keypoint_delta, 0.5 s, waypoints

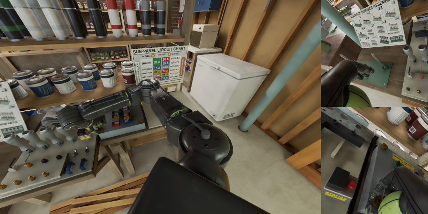R -327 455 351, -2 100 -1, -14 1 99, 0, tips 16 34 123, 18 55 123, 6 43 70, -10 42 61, -21 41 54. L -546 217 59, 0 100 0, 88 0 -48, 96, tips 15 12 123, 21 -106 124, 4 -106 125, -13 -107 122, -28 -104 102. Base. Head -61 40. Camera 1362, 0 64 77, 100 -1 0

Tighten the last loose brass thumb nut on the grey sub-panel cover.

R505500504505500478499500521t499491501i495526502m500501505r500499504l500500504 L502499501500500500500500500 B500500499
